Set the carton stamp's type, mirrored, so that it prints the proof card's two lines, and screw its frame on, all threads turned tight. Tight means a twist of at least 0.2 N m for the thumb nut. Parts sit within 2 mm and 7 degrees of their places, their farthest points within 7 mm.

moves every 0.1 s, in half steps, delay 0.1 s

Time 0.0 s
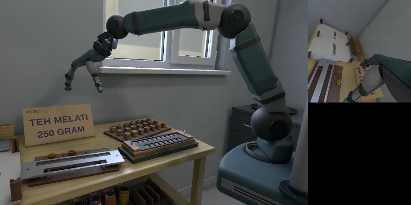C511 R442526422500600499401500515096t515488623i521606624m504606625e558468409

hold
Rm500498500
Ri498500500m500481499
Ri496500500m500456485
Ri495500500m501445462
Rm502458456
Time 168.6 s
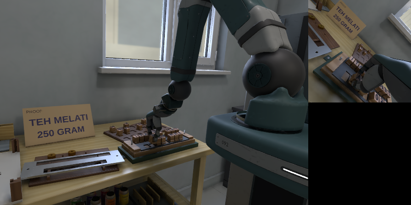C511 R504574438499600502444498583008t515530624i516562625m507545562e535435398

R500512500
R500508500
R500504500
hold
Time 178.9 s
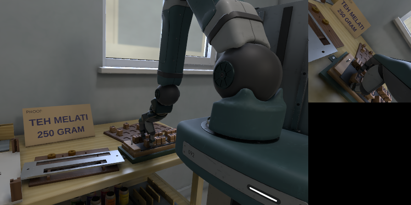C511 R499576434509599508445498583019t515524624i516570625m506545570e521437390

R441468472494498510500t500476500i500523500m500500502
R415494461491496514500t500471500i499529499m500499502
R402508458491494514500t501478500i500521499
R398512455489494514500t500485498i500514498
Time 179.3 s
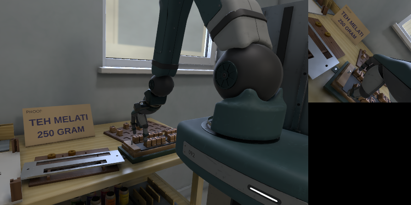C511 R486569429502600504443498582057t515498625i515597626m506544574e517433382

R398514454489496514500
R398514454488498515500
R398514454488498515500
R404514457488498513500
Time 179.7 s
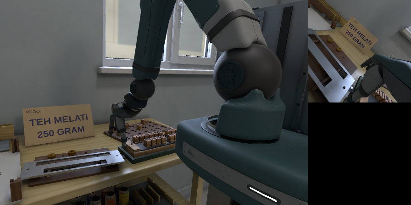C511 R466572420492600496441499581070t515488623i515604624m506543574e507437380

R416512460489498510500
R441508472492500506500
R469504484496500505500
hold
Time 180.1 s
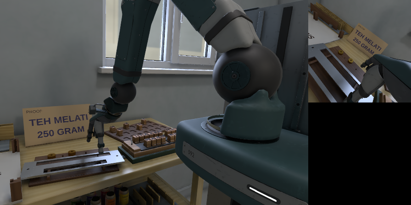C511 R452574414487599490440500580071t515488623i515604624m506543574e501440379

hold
hold
B501500500
B509500500
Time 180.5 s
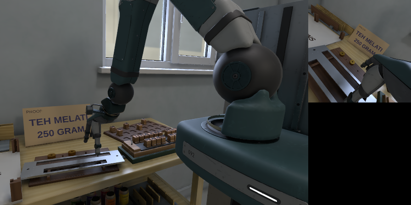C511 R450574413486598489440500580071t515488623i515604624m506543574e500440379

B523500500
B534500500
B532500500
B519500500
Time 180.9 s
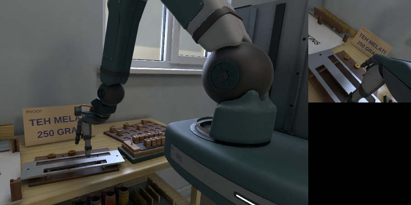C511 R442574407486598489440500580071t515488623i515604624m506543574e494440374

hold
hold
hold
hold
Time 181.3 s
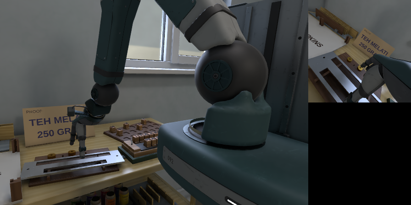C511 R440574406486598489441500580071t515488623i515604624m506543574e490440372

hold
hold
hold
Rm500500502
Ri502501500m499503518
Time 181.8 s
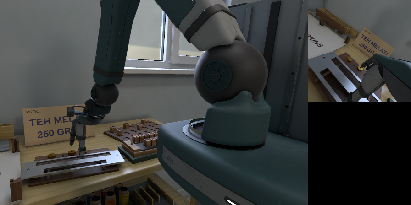C511 R440574406486598489441500580071t515488623i515604624m506543574e490440372

Ri504501500m498517538
Ri505501500m498548546
Ri504501500m499559532
Rm500545512
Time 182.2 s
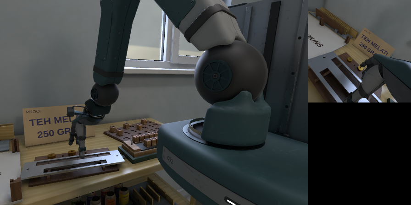C511 R440574406486598489441500580079t515488623i519605624m504560613e490440372

Rm500522500
Rm500507499
hold
hold
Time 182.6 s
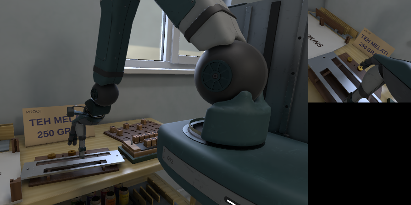C511 R440574406486598489441500580096t515488623i521606624m504606625e490440372

hold
R500504500t500504501i500498501m500497500
R500506500501500502500t500510501i500488501m500488500
R499508503m500488500
R499508503t500507501i500489500m500489500
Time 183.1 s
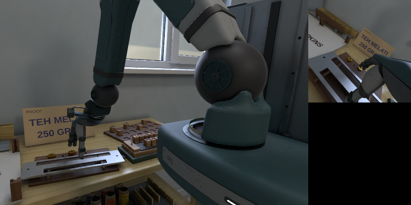C511 R440575406485598490441499580084t515496624i521595626m504596625e489441372

R499510503501502502500t500506500i500496500m500495500
R501508502t500506501m500499500
R501508502t500514501i500494501m500497500
R500508500501500502500t500503500i500498500m500498500
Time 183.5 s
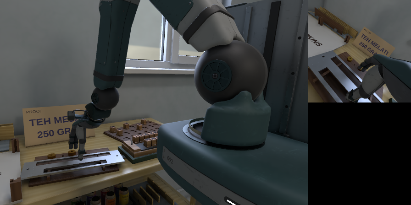C511 R440577407484598490441499581074t515502625i521591626m504592625e488442373

R498510501t500508500i500494500m500496500
R498510501t500495499i500503499m500501500
R501518502
R501526502
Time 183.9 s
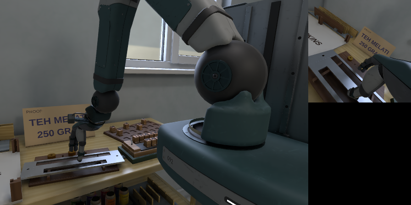C511 R440579407484598491441498581067t515507625i521588626m504590625e487444374

R500526500
R500518500
R502512499
R500506500
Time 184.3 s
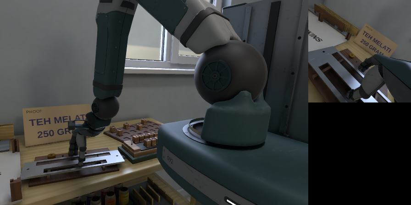C511 R440583407484598491441498581072t515503624i521591625m504591625e485447377

R500504500
hold
hold
Rt500507500i500493500m500494500
Rt500513500i500487500m500488500
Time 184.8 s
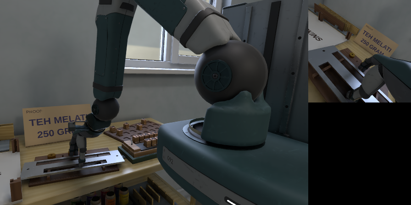C511 R440584407484598491441498581072t515503624i521591625m504591625e484448377

Ri500488500m500488500
Rt500503500i500498500m500501500
Rt500512500i500493500m500502500
Rt501522497i500487499m500498499
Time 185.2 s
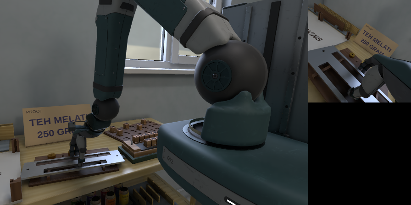C511 R440584407484598491441498581058t515509624i521584625m504582625e484448377

Rt501527496i499483498m500494499
R498496501t502527495i499479497m500491498
R500490500i499478497
R500480500
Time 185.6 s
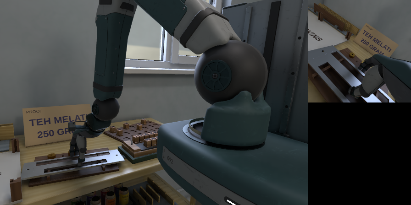C511 R440584407484598491441498581055t515512624i521584625m504582625e484448377

R500472500t502527495m500492499
R500468500
R500466500
R500476500
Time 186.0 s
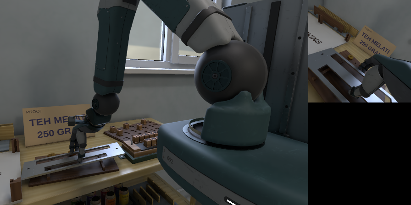C511 R440580407484598491441498581055t514512625i521583625m504582625e487444375

hold
R499498498
hold
hold
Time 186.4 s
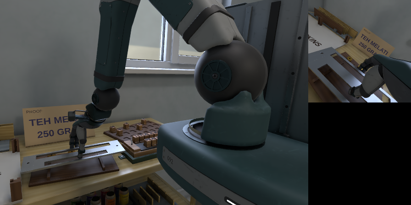C511 R440577407484598491441498581055t514512625i521583625m504582625e488442373

hold
R495468496
R486442489498498501500
R465438475496494502500t504528495
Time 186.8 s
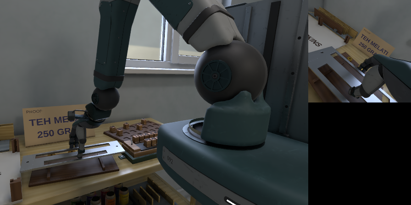C511 R439573407483598491441498581055t514512625i521583625m504582625e491438370

R444454461495490503500
R428474452496488505500
R425488446496488505500
R432498450495490503500
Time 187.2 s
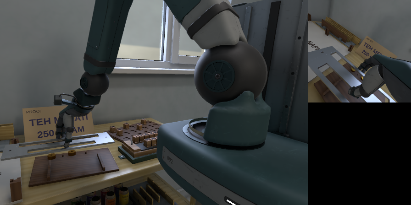C511 R430565400482598488437498577055t515512625i521583625m504582625e491436365

R442498458495492503500
R466498473
R486498487
hold
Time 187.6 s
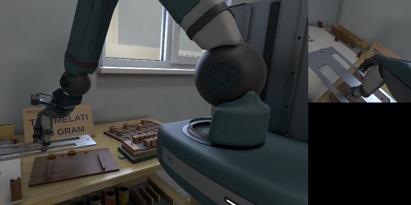C511 R418565392482597484432500574055t515512625i521583625m504581625e487437361

hold
hold
hold
R499496498
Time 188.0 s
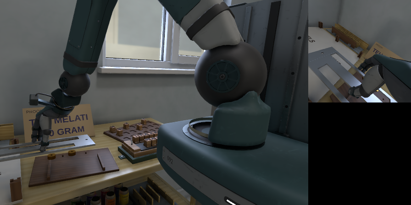C511 R418565392481597484432499574055t515512625i521583625m504581625e486438361

hold
hold
R499498498500500500500
hold
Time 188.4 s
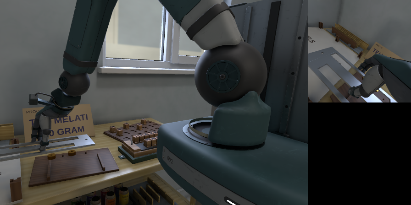C511 R418565392481597483432499574055t515512625i521583625m504581625e486437361

hold
B495500500
B487500500
R503498501 B477500500
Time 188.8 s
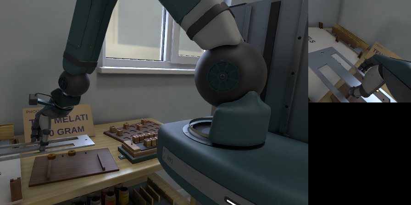C511 R418565392481597484432499574055t515512625i521583625m504581625e487438361

B468500500
B459500500
B451500500
B444500500
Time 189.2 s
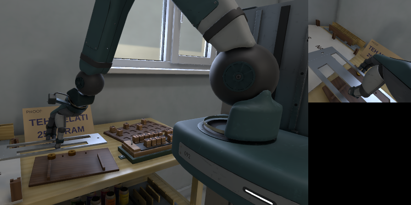C511 R428565399481597484432499574055t515512625i521583625m504581625e497438368

B438500500
B433500500
B429500500
B427500500
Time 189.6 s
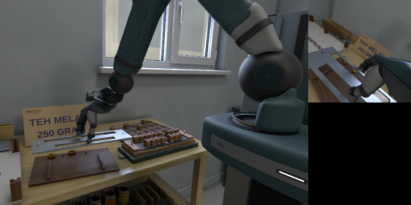C511 R448565413481597484432499574055t515512625i521583625m504581625e517438382

B426500500
B427500500
B428500500
B430500500
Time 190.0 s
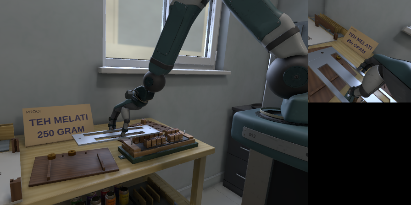C511 R473565430481597484432499574055t515512625i521583625m504581625e542438399

B434500500
B440500500
B447500500
B454500500
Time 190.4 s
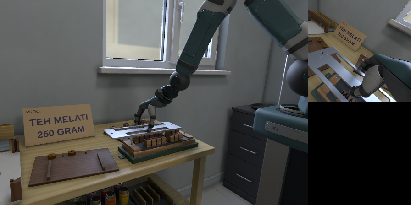C511 R496565445481597483432499574055t515512625i521583625m504581625e564438414

B462500500
B471500500
B481500500
B491500500
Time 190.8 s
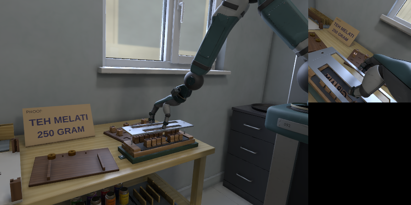C511 R509565454481597483432499574055t515512625i521583625m504581625e578438424

hold
hold
hold
hold
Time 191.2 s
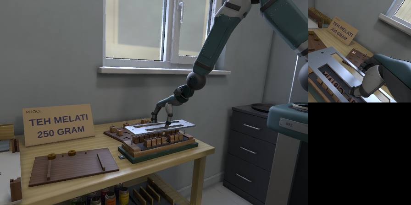C511 R511565455481597484432499574055t515512625i521583625m504581625e580438425

R499508498
R496518497
R496524497499498498500
R496524497
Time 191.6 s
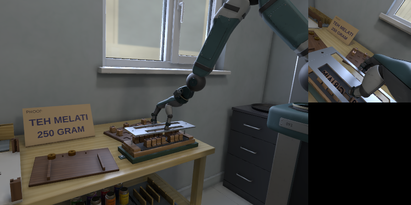C511 R511567455481597483432499573055t515512625i521583625m504581625e578439425

R498522496
R499520498
R500514500
R500512500
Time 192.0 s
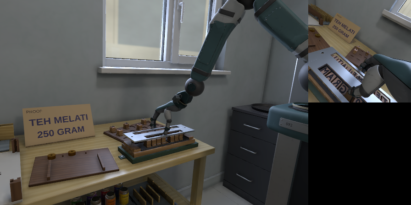C511 R510572455482597483432500573055t515512625i521583625m504581625e575442427

R500512500
R500512500
R500512500
R502512499
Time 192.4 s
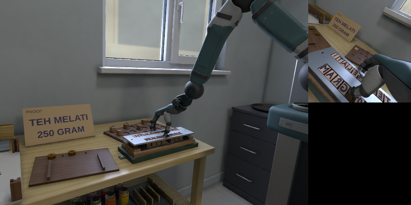C511 R510575455482597483432500573055t515512625i521583625m504581625e573444428

R501510497
R499506498
R500504500
R500502500
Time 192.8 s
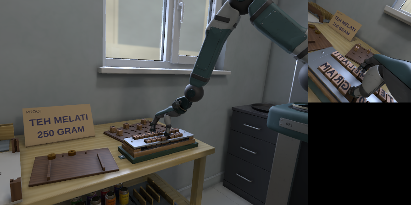C511 R510577455482597483432500573055t515512625i521583625m504581625e572446429

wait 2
Rm500494499
hold
R500500500t503521497i500484499m500495500
Rt501507500i500495500m500498500
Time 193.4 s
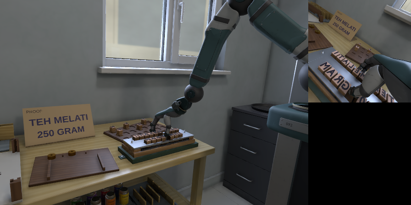C511 R510578455482597483432500573055t515512625i521583625m504582625e571446429

Rt500499500i500501500m500501500
Rt500497500i500503500m500503500
Rt500496500i500505500m500505500
Rt500493500i500507500m500507500
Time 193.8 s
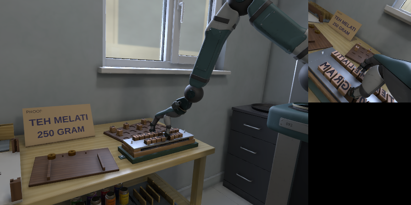C511 R510578455482597483432500573061t515509625i521586626m504584625e571446429

Rt500495500i500503500m500504500
Rt500498500i500499500
R500496500i500498500
R502478499
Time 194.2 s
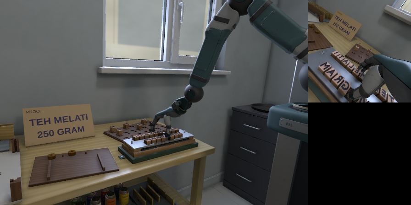C511 R510578455482597483432500573070t515504625i521589626m504589625e571446429

R502456499
R500444500
R500448500
R500470500
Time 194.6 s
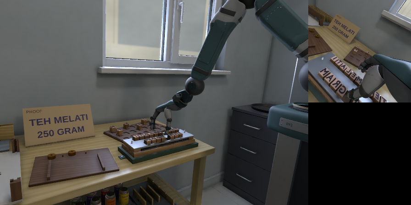C511 R510568455482597483432500573069t515504625i521589626m504589625e577439426

R500488500
hold
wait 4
R500502500
hold
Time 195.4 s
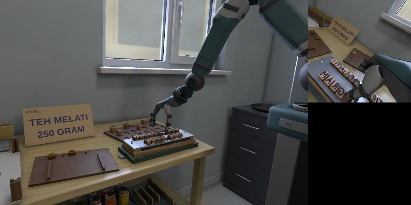C511 R510566455482597483432500573069t515504625i521589626m504589625e578439425

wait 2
Ri499501500m500499500
Rt500496500i498505500m500489498
Rt500490500i496511500m501467481
Rt500486499i495514499m502460463
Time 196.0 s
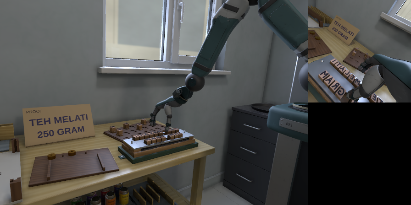C511 R510567455482597483432500573069t515504625i520591626m504586625e578439425

Rt500488498i496511498m502469458
Rm501487471
hold
Rm500499494
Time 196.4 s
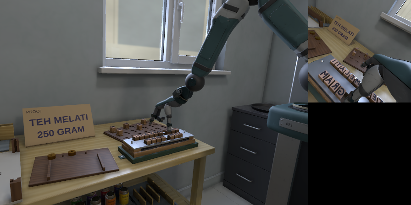C511 R510567455482597483432500573070t515489623i515605624m506544581e578439425

Rm500500496
R484492495500496500500t501516502i500489502
R454480485500492500500
R426472475500488500500t500514501i500487501
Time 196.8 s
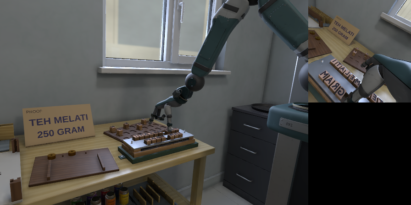C511 R509566455482597483431500573067t515491624i515603625m506544575e578439425

R409468468502484499500t500509500i500489500
R401474465502482499500t500509499i500490499
R396482463504480498500t500511500i500490500
R394498460507476496500t500510500i500488500
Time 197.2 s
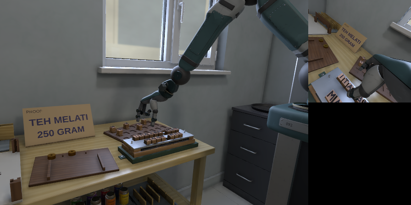C511 R492560449485597482424500565042t515508625i515586626m506544575e574440421

R394510460510474497500t500510500i500488500
R395522462512472496500t500504499i500494499m500500499
R395528462512472496500t500500499i500496500
R397530461512472496500t500499500i500499500
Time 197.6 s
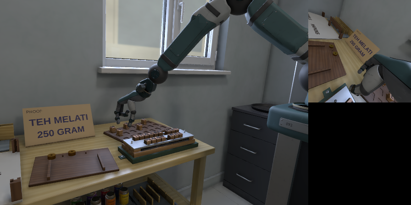C511 R469563441492599486412499548024t515520624i515573625m506544574e560454418

R397530461512472496500t501508499i501490499m500500499
R398530463512472496500t500503500i500499500m500500501
R397532461512472496500t500508499i500492499m501500500
R405530463513476498500t499498501i499504501m500500501
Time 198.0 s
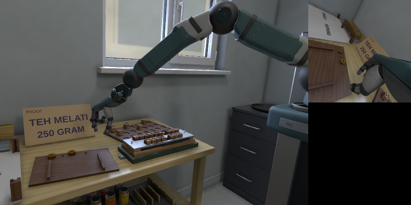C511 R450568435497600493405500532018t516523624i516568625m506544573e552467416

R417526469511478499500
R442518478506486499500
R472510490503494501500t500499500i500502500
R492502497501498502500
